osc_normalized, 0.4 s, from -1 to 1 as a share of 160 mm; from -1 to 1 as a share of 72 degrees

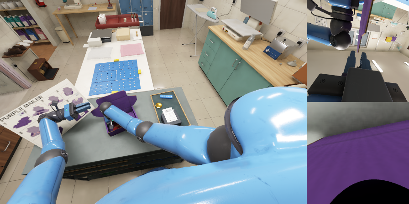R 565 56 18, 0 0 -100, 2 -100 0, 73. L 629 157 244, 3 -100 0, 100 3 0, 16. Base. Camera 87 -49 819, 55 -24 -80, -42 -91 -1

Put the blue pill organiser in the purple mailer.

[-0.009, -0.001, 0.115, 0.000, 0.000, 0.000, -0.75, 0.000, 0.000, 0.000, 0.000, 0.000, 0.000, 0.66, 0.000, 0.000, 0.000]
